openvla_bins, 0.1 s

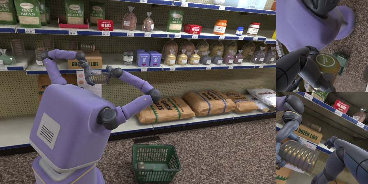R -238 -123 1379, -46 51 73, -7 -84 54, 83, tips 17 -27 95, 26 108 97, 7 108 97. L -350 -99 1415, 59 48 65, 5 -82 56, 83, tips 17 12 104, 26 -87 106, 7 -87 107. Camera 1539, 9 -88 -47

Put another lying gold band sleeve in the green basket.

122 130 134 128 127 126 255 128 128 128 128 128 128 128 128 128 128 128 128 128 128 128 212 128 128 128 128 128 128 128 128 128
